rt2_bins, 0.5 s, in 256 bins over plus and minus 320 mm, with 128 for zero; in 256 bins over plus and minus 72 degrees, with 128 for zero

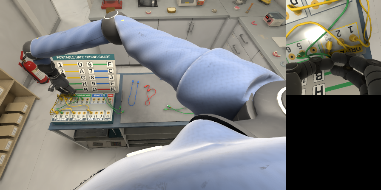R 795 215 104, 0 0 -100, 72 70 0, 0, tips 0 -11 158, 15 5 158, -15 5 160. Base. Head -25 58. Camera 121 -30 899, 47 -22 -85, -43 -90 0

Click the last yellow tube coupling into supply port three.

0 130 110 126 128 128 128 255 128 127 129 128 129 129 128 129 129 128 128 128 128 128
